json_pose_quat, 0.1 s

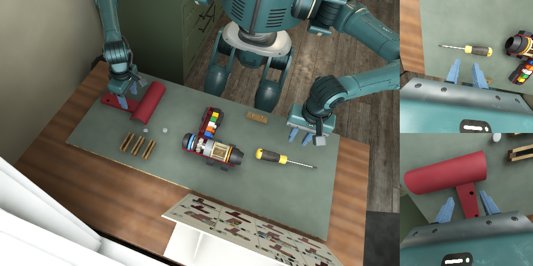R 470 -331 67, 0 0 -100, 100 2 0, 60. L 477 241 156, 0 0 -100, 2 -100 0, 28. Base. Camera 973 99 839, -51 -16 -85, -36 93 3
{"right": {"position": [0.470, -0.331, 0.067], "rotation": [0.001, -0.700, -0.714, 0.001], "gripper": 0.060}, "left": {"position": [0.477, 0.241, 0.156], "rotation": [0.002, -1.000, -0.008, -0.002], "gripper": 0.028}, "base": [0.000, 0.000, 0.000]}

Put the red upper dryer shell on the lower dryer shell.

{"right": {"position": [0.470, -0.331, 0.063], "rotation": [-0.001, -0.700, -0.714, 0.000]}, "base": [0.000, 0.000, 0.001]}
